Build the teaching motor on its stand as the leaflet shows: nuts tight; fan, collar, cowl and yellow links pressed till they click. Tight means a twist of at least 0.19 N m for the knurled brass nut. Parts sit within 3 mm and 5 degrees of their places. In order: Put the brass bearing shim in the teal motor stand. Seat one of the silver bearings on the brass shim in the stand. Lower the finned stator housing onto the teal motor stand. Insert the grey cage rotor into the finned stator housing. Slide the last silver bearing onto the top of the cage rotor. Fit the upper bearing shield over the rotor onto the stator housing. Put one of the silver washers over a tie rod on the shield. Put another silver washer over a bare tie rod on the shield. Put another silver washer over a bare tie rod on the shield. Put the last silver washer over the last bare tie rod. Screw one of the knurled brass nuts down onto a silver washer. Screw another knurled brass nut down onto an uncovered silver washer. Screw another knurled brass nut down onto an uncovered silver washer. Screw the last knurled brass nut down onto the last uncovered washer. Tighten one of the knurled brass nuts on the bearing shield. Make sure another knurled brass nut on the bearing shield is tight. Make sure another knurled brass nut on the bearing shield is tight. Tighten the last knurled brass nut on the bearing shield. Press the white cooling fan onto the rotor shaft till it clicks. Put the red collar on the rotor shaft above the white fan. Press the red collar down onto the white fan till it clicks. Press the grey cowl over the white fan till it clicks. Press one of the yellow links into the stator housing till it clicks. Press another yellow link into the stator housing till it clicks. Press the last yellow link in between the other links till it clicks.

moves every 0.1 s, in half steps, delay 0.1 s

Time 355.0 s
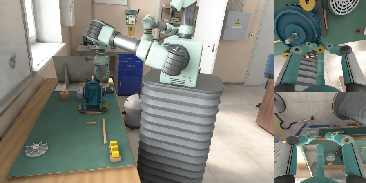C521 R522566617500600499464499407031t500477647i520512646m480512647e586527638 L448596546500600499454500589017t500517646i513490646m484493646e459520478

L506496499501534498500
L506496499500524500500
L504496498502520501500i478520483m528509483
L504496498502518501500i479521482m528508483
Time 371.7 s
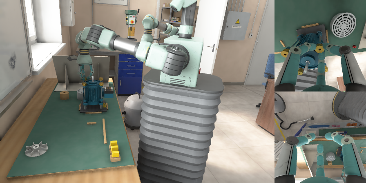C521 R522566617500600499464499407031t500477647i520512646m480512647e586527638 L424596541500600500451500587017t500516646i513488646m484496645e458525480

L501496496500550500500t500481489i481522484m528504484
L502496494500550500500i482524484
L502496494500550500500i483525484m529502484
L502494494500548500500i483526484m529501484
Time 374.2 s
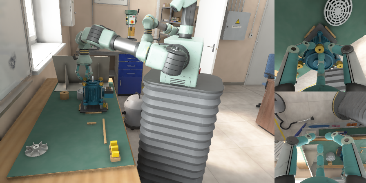C521 R522566617500600499464499407031t500477647i520512646m480512647e586527638 L424596541501600500506500600026t500520646i518487646m481493646e458525480

L503456495500498500500t500504501i503500501m497496501
L501438481500496500500t500512500i510495500m490493500
L497434464500492500500t500519500i517491500m483490500
L491450434500492500500t500519500i517490500m483490500
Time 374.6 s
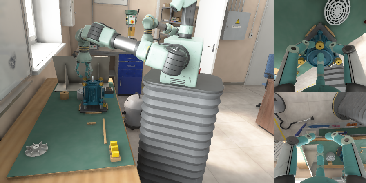C521 R522566617500600499464499407031t500477647i520512646m480512647e586527638 L424590541500600500505500600036t500527647i523487647m477487647e459521480

L487476405500490500500m488493500
L481506381500490500500
L478524372500490500500
L478538372500490500500
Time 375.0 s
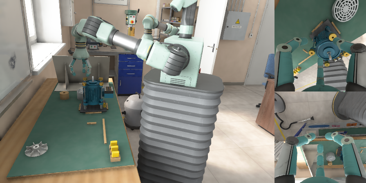C521 R522566617500600499464499407031t500477647i520512646m480512647e586527638 L421586525500600500498500600074t500545647i539477647m461478647e455516461

L480542373500490500500
L480546376500490500500
L480544376500490500500
L481544374500490500500
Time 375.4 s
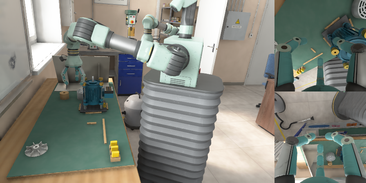C521 R522566617500600499464499407031t500477647i520512646m480512647e586527638 L417592506500600500493500600075t500546647i539477647m460478647e453518446

L480544373500490500500
L480544373500490500500
L478546375500490500500
L480546373500490500500
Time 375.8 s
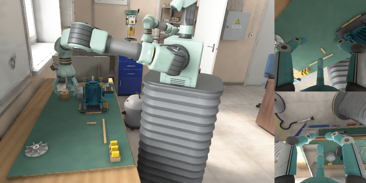C521 R522566617500600499464499407031t500477647i520512646m480512647e586527638 L413601483500600500487500599075t500546647i539477647m460478647e454523425

L478544375500490500500
L478544375500490500500
L480544376500490500500
L480546376500490500500
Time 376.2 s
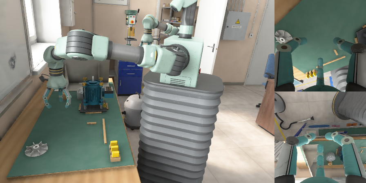C521 R522566617500600499464499407031t500477647i520512646m480512647e587527638 L409609462500600500481500598075t500546647i539477647m460478647e457528412

L480544376500490500500
L480544373499490502500
L478544375499490502500
L481542378499490502500
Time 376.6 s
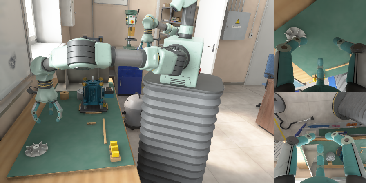C521 R522566617500600499464499407031t500477647i520512646m480512647e586527638 L405617440500600500475500597075t500546647i539477647m460478647e461534402

L483540390500490500500
L487532409500490500500
L489524427500490500500
L494514455
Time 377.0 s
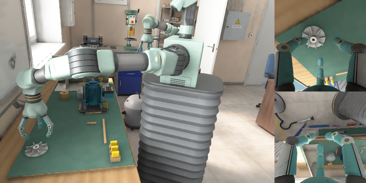C521 R522566617500600500464499407031t500477647i520512646m480512647e586527638 L402624424500600500470500595075t500546647i539477647m460478647e463538398

hold
hold
hold
hold
hold
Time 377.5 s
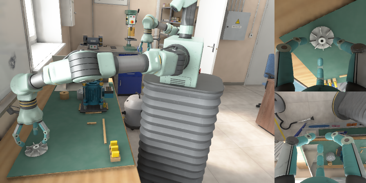C521 R522566617500600500464499407031t500477647i520512646m480512647e586527638 L401626418500600500467500594075t500546647i539477647m460478647e463540397

hold
L503496502
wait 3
L503512499
L504530498500498500500
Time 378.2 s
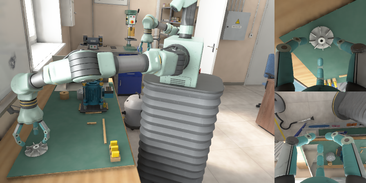C521 R522566617500600500464499407031t500477647i520512646m480512647e586527638 L401625419500600500467500595075t500546647i539477647m460478647e463540397

L506546499
L504552498
L503548499
L503540499
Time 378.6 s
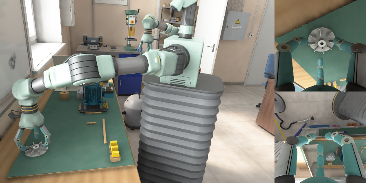C521 R522566617500600500464499407031t500477647i520512646m480512647e586527638 L401633418500600500467500594075t500546647i539477647m460478647e462545399

L503522499
L503508499
L503500499
Lt500496500i496502500m504502500
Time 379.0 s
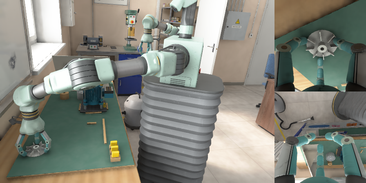C521 R522566617500600500464500407031t500477647i520512646m480512647e586527638 L401638418500600500467500594075t500546647i539477647m460478647e462547399

Lt500488500i490506500m511506500
Lt500488500i490506500
Lt500487500i489506500m511506500
Lt500487500i500500499m511506500
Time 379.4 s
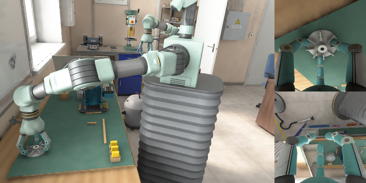C521 R522566617500600500464499407031t500477647i520512646m480512647e586527638 L401638418500600500466500594057t500536647i532481647m468482647e462547399

Lt500487500m511506500
Lt500495500m511506500
Lt500504499m512506499
Lt500496498i496503499m502502498
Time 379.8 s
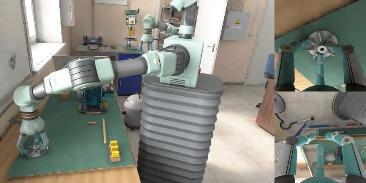C521 R522566617500600500464499407031t500477647i520512646m480512647e586527638 L401638418500600500466500594039t500524647i532481646m482489647e462547399

Lt500493498i493505499m502501497
Li494504500m499500499
Li497502500
hold
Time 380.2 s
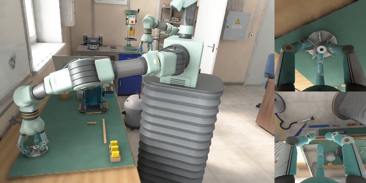C521 R522566617500600500464499407031t500477647i520512646m480512647e586527638 L401638418500600500466500594032t500521646i527484646m485490645e462547399

Lt500495499i497502499m501502499
hold
hold
L503476502500498500500
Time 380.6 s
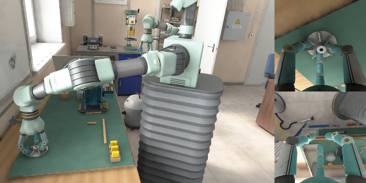C521 R522566617500600500464499407031t500477647i520512646m480512647e586527638 L401638418500600500467500594030t500520646i525484646m485489645e462547399

L504454508
Re497498501 L513430531500496500500e501450496
L522418556500494500500
L532418584500494500500
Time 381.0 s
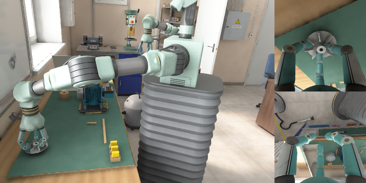C521 R522566617500600500464500407031t500477647i520512646m480512647e586527638 L402630421500600500465500594030t500520647i525483646m485489645e463540398

L537424602500494500500
L541432614500494500500
L542436620500492500500
L542440620500492500500
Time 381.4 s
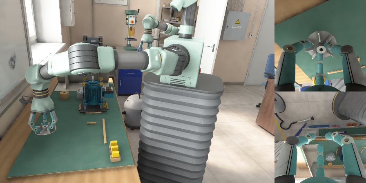C521 R522566617500600500464499407031t500477647i520512646m480512647e586527638 L407619436500600500462500592030t500520647i525483646m485489645e462534399

L542442620
L543442618500494500500
L544440621501494498500
L545440619501492498500
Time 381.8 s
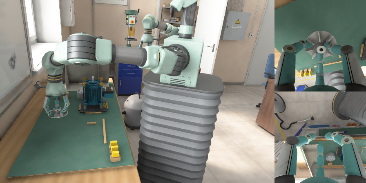C521 R522566617500600500464500407031t500477647i520512646m480512647e586527638 L414610456499600500458500591030t500520647i525483646m485489645e459527407

L544440621501492498500
L543442618500494500500
L542442620500494500500
L543442618500494500500e487462595
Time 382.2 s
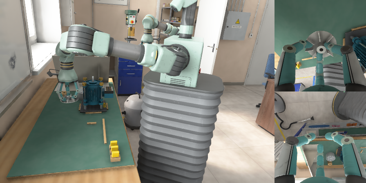C521 R522566617500600500464499407031t500477647i520512646m480512647e586527638 L422599480500600500454500589030t500520647i525483646m485489645e455520422

L543442618501494498500
L543442618501492498500
L543442618
L543444618502492501500
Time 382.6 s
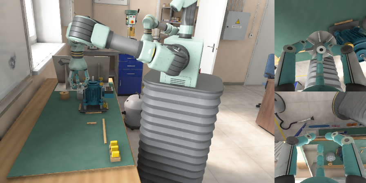C521 R522566617500600499464499407031t500477647i520512646m480512647e586527638 L428590498500600500451500587030t500520647i525483646m485489645e454515434

L543446616502494501500
L542454613502492501500
L539468606500494500500
L531494583500494500500
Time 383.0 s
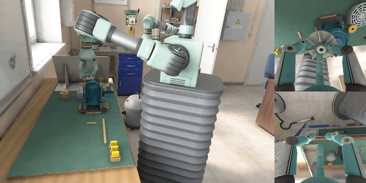C521 R522566617500600499464499407031t500477647i520512646m480512647e586527638 L435581518500600500447500585030t500520647i525483646m485489645e455510451

L522514556500494500500
L511518527
hold
hold
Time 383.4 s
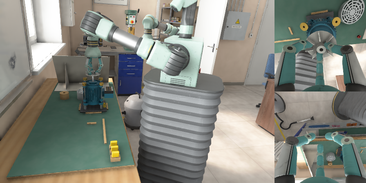C521 R522566617500600499464499407031t500477647i520512646m480512647e586527638 L440582531500600499444501583030t500520647i525484646m485489645e457511463

hold
hold
L502498497
hold
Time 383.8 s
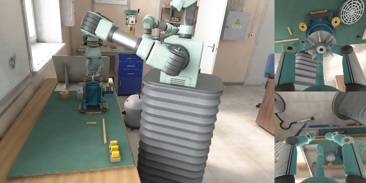C521 R522566617500600500464499407031t500477647i520512646m480512647e586527638 L440582531500600500444500583030t500520647i525484646m485489645e457511463

L502500494
hold
hold
hold
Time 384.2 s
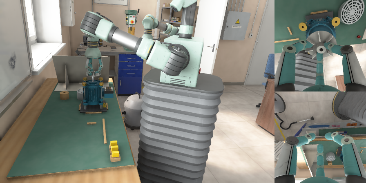C521 R522566617500600499464499407031t500477647i520512646m480512647e586527638 L440583531500600500444500583030t500520647i525484646m485489645e457512463

hold
L502498497
L499502497
L497506498
L497508498
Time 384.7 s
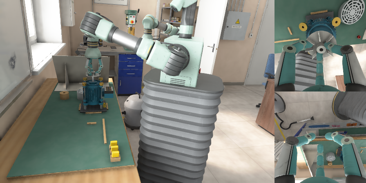C521 R522566617500600499464499407031t500477647i520512646m480512647e586527638 L439583530500600500444500583030t500520647i525484646m485489645e456512463

L499510497
L501510498
L502512497
L502512497
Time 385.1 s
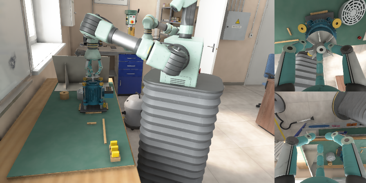C521 R522566617500600499464499407031t500477647i520512646m480512647e586527638 L439586531500600500444500583030t500520647i525484646m485489645e456513463

L502512497
L502510497
L502510497
L502512497
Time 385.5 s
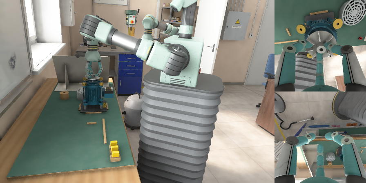C521 R522566617500600499464499407031t500477647i520512646m480512647e586527638 L439588531500600500444500583030t500520647i525484646m485489645e456515463

L502512497
L502512497
L501512498
L502512497
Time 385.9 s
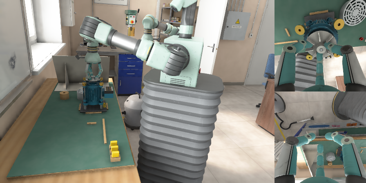C521 R522566617500600499464499407031t500477647i520512646m480512647e586527638 L439590531500600500444500583030t500520647i525484646m485489645e455516463

L502510497
L502506497
hold
hold
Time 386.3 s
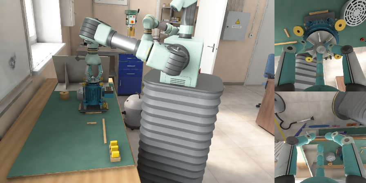C521 R522566617500600499464499407031t500477647i520512646m480512647e586527638 L439592531500600500444500583030t500520647i525483646m485489645e455517463

hold
L502498497
L502504497
L502508497
L502514497
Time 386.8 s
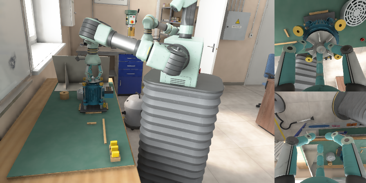C521 R522566617500600499464499407031t500477647i520512646m480512647e586527638 L439592531500600500444500583030t500520646i525483646m485489645e455517463

L502518497t500495498i498504499m502504499
L502520497i497504499
Lt500495498i497505499m503505498
L502522497
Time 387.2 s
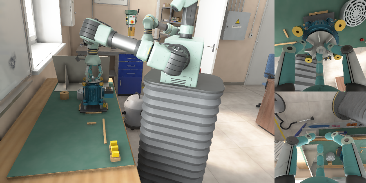C521 R522566617500600500464499407031t500477647i520512646m480512647e586527638 L439593531499600501444499583028t500519646i524483645m486489645e455518463

hold
Lt500495499m502504499
L503520495
hold
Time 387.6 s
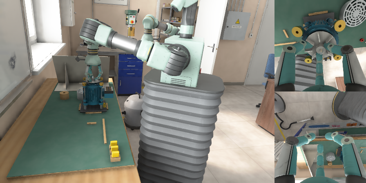C521 R522566617500600499464499407031t500477647i520512646m480512647e586527638 L439593531499600501444499583027t500519645i524483645m486489644e455518463

hold
L503510495
L503500495t500496499i498503500m501503499
L503498495t500499500i499501500m501501500
Lt500501500i501500500m499500500
Lt500502500i502499500m498499500
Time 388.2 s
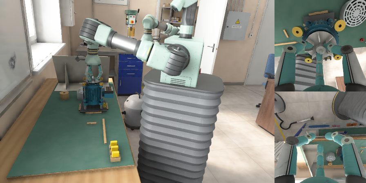C521 R522566617500600499464499407031t500477647i520512646m480512647e586527638 L439593531499600500444499583028t500519646i524483645m486489645e455518463

Lt500504500i504498500m497499500
Lt500505500i505498500m496498500
Lt500518501i515494501m482492501
Lt500521501i517493501m479491501
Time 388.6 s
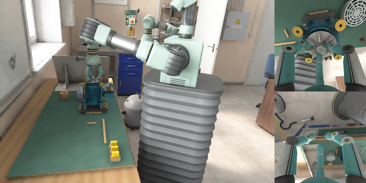C521 R522566617500600499464499407031t500477647i520512646m480512647e586527638 L439593531500600500444500583036t500523645i528481645m483487645e455518463

Lt500520500i517494501m485494501
Lt500513500m495498501
Lt500503500i498502500m498500501
L502500497t500497500i490505500m499500501
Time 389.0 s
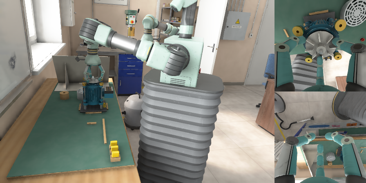C521 R522566617500600499464499407031t500477647i520512646m480512647e586527638 L439593531500600500444500583073t500545646i544475646m468481646e455518463

Lt500496501i489505501
Lt500496501i500500501m499500501
Lt500496501i503499500
Lt500497499i496503499m502502500
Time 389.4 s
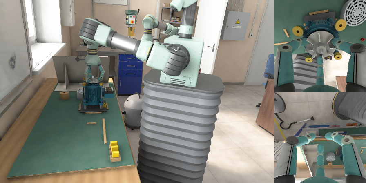C521 R522566617500600499464499407031t500477647i520512646m480512647e586527638 L439593531500600500444500583065t500542647i537478647m468481646e455518463

Lt500495499i490506498m507505499
hold
R498500496t500499500 L501496496t500495499
R483510493500504500500 L502476497
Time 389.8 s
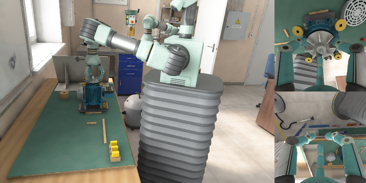C521 R522566617500600499464499407031t500477647i520512646m480512647e586527638 L439593531500600500444500583059t500540647i535479646m473483646e455518463

R465526488500508500500 L503452492
R440544481500510500500 L506432473t500494499i493505499m500501500
R422558476500512500500 L511428445t500502501i503499501m492496501
R407566473502512501500 L515440409
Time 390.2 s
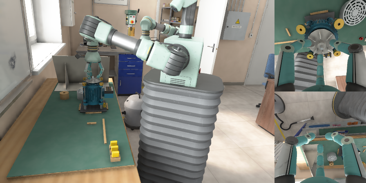C521 R517570616500600499461499408031t500476647i520512646m480512647e582526638 L439587530500600500444500583049t500535646i528483645m475486645e456514462

R401572472502512501500 L521454384t500503501m494496501
R399574471501512503500 L522470370
R399574471499512502500 L525476367
R398574472499512502500 L525480367
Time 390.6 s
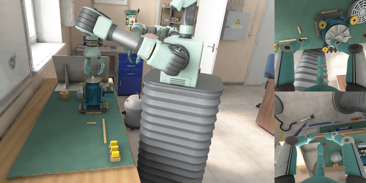C521 R500582612501600500455500411031t500476647i520512646m480512647e566525637 L442579513500600500444500583059t500538647i532481646m468481646e456507444

R399576475501510503500e390518477 L526478368
R397576474501512503500 L526480368
R398574472501512503500 L526480368
R398574472502512501500 L525480367
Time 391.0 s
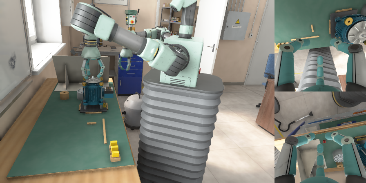C521 R483596608500600500449500414031t500476647i520512646m480512647e548528634 L446575491500600500444499583059t500538647i532481646m467481646e460505422

R400576473502512501500 L523480369
R400578473502512501500 L525480367
R403580476501512503500 L525480370
R414580478501510503500 L525480370
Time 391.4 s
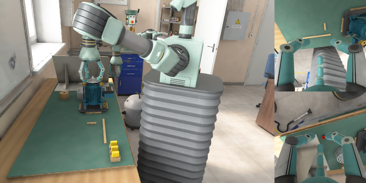C521 R463611603501600500442500419031t500476647i520512646m480512647e526537625 L450572465500600501444499583059t500538647i532481646m467481646e472507395

R429580484501510503500 L525480370
R450570488501512503500 L527480371e581528405
R470556494502512501500 L527478371e579542411
R487534498 L526478380e571552423
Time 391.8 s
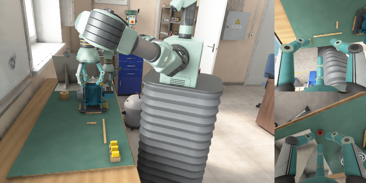C521 R452623600501600500438500422031t500476647i520512646m480512647e517544619 L453569446500600501444499583059t500538647i533481646m467481646e483511381

L524480389e561564435
L518484409e546556454
R503498502 L514488430
L508492460
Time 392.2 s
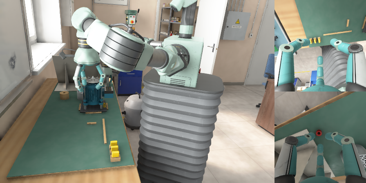C521 R450628600501600500435501424031t500476647i520512646m480512647e515547616 L457567426500600501445499583059t500538647i533481646m467481646e495521368

hold
hold
hold
hold
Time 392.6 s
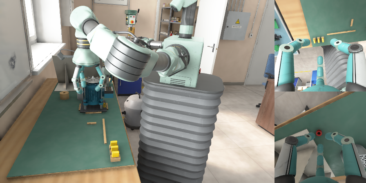C521 R450628600500600500435501424031t500476647i520512646m480512647e515547617 L457566421500600501445500583059t500538647i533481646m467481646e498525366

hold
hold
L504494501
L505494503
hold
